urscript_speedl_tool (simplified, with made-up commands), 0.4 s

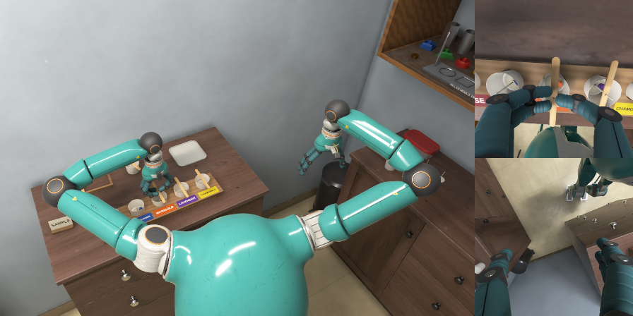R 320 890 905, 0 100 0, -98 0 -19, 126, tips 0 -75 146, 12 74 147, -12 74 147. L -247 1031 896, -1 100 -1, 86 1 52, 4, tips 0 11 129, 12 -10 131, -12 -10 131. Base. Camera 1099, 2 69 73, 100 -4 0

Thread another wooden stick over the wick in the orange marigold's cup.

right: speedl(in_tool([0.000, 0.000, 0.000, 0.00, 0.00, 0.00]), a=5)
right: rq_move(0)
right: set_thumb([0.000, 0.000, 0.000])
right: set_index([0.000, 0.000, 0.000])
right: set_middle([0.000, 0.000, 0.000])
left: speedl(in_tool([-0.001, 0.002, 0.033, 0.00, 0.00, 0.00]), a=5)
left: rq_move(255)
left: set_thumb([0.000, 0.000, 0.000])
left: set_index([0.000, 0.000, 0.000])
left: set_middle([0.000, 0.000, 0.000])
set_base([0.000, 0.000, 0.000])
